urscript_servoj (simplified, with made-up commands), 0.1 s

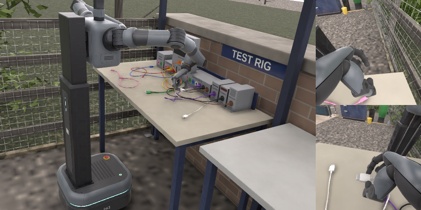R joints 84 69 -108 84 -70 101 50, 421 -348 934, -8 -47 -88, -97 25 -4, 8, tips 16 29 108, 25 60 109, 6 45 63, -14 43 56. L joints 97 110 -119 119 -87 101 44, 281 440 989, 5 47 -88, 97 19 16, 18, tips 17 -22 108, 26 -70 109, 6 -44 75, -13 -40 67. Torso joints 678. Base. Camera -629 -1621 1568, 52 75 -41, 83 -55 7
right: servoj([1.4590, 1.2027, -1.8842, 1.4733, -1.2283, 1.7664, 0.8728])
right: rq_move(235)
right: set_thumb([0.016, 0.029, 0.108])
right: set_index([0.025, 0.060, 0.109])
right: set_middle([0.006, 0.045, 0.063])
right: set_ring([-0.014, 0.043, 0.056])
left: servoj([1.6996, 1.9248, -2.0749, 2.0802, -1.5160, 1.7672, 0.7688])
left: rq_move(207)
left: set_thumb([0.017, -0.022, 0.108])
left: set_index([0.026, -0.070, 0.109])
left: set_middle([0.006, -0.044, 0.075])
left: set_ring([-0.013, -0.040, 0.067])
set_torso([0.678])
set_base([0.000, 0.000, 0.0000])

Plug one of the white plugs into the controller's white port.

right: servoj([1.5032, 1.0842, -1.8846, 1.4434, -1.2981, 1.7923, 0.7752])
right: rq_move(255)
right: set_thumb([0.018, 0.036, 0.105])
right: set_index([0.025, 0.050, 0.104])
right: set_ring([-0.013, 0.042, 0.056])
left: servoj([1.6988, 1.9243, -2.0756, 2.0800, -1.5161, 1.7655, 0.7689])
left: set_thumb([0.018, -0.022, 0.108])
left: set_index([0.027, -0.070, 0.109])
left: set_middle([0.006, -0.043, 0.075])
left: set_ring([-0.013, -0.040, 0.066])
set_base([0.000, 0.000, -0.0003])
